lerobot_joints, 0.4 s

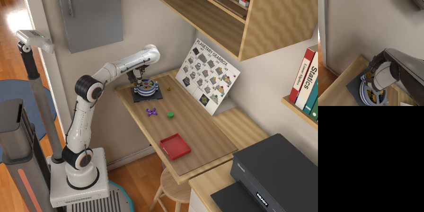R joints -37 16 82 11 89 -109, 430 443 108, 0 0 -100, -38 93 0, 28, tips 22 42 177, 33 92 178, 9 92 178, -14 57 94, -30 55 84. Torso joints 269. Base. Camera 215 -1037 1245, 18 73 -67, 97 -23 1
{"j1.pos": -36.7, "j2.pos": 15.8, "j3.pos": 82.2, "j4.pos": 10.9, "j5.pos": 88.9, "j6.pos": -109.4, "grip.pos": 21, "thumb_x.pos": 22.3, "thumb_y.pos": 41.8, "thumb_z.pos": 176.5, "index_x.pos": 33.4, "index_y.pos": 91.5, "index_z.pos": 177.9, "middle_x.pos": 9.0, "middle_y.pos": 91.6, "middle_z.pos": 177.8, "ring_x.pos": -14.0, "ring_y.pos": 57.0, "ring_z.pos": 93.7, "little_x.pos": -30.0, "little_y.pos": 55.5, "little_z.pos": 84.2, "t1.pos": 268.8, "forward.pos": 0.0, "left.pos": 0.0, "turn_left.pos": 0.0}

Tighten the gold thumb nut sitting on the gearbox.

{"j1.pos": -36.7, "j2.pos": 15.7, "j3.pos": 82.2, "j4.pos": 10.8, "j5.pos": 89.0, "j6.pos": -109.3, "grip.pos": 22, "thumb_x.pos": 21.6, "thumb_y.pos": 41.2, "thumb_z.pos": 176.6, "index_x.pos": 33.5, "index_y.pos": 91.2, "index_z.pos": 178.0, "middle_x.pos": 9.0, "middle_y.pos": 91.7, "middle_z.pos": 177.7, "ring_x.pos": -14.0, "ring_y.pos": 57.6, "ring_z.pos": 93.5, "little_x.pos": -30.5, "little_y.pos": 56.2, "little_z.pos": 83.6, "t1.pos": 268.8, "forward.pos": 0.1, "left.pos": 0.1, "turn_left.pos": 0.0}
